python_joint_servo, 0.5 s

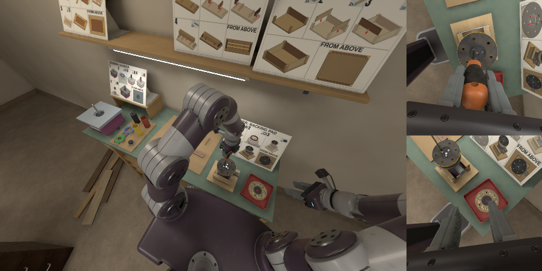R joints 40 2 31 127 59 42 33, 324 -245 380, 33 47 -82, 82 -58 -1, 44. L joints -20 16 32 100 0 32 -97, 400 64 330, 1 0 -100, 89 -45 1, 33. Torso joints 967. Base. Camera 10 29 975, 55 25 -80, 42 -91 0
right.servo_j([0.702, 0.030, 0.536, 2.210, 1.030, 0.729, 0.574])
right.gripper.move(0.044)
left.servo_j([-0.351, 0.277, 0.556, 1.745, 0.001, 0.554, -1.688])
left.gripper.move(0.033)
torso.move(0.967)
base.move(0.000, 0.000, 0.000)

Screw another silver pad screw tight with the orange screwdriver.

left.servo_j([-0.352, 0.269, 0.559, 1.752, -0.005, 0.550, -0.573])
left.gripper.move(0.000)
